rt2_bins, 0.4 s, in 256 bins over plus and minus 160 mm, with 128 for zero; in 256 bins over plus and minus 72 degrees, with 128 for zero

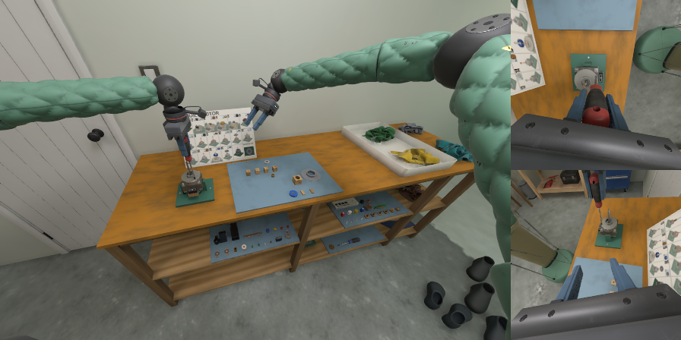R 819 75 1161, -46 55 -70, 77 64 0, 50. L 677 310 1114, 1 0 -100, -99 -11 -1, 33. Camera 151 10 1461, 78 6 -63, 7 -100 0

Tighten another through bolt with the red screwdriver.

0 128 128 128 128 128 128 138 125 138 128 128 128 212 212
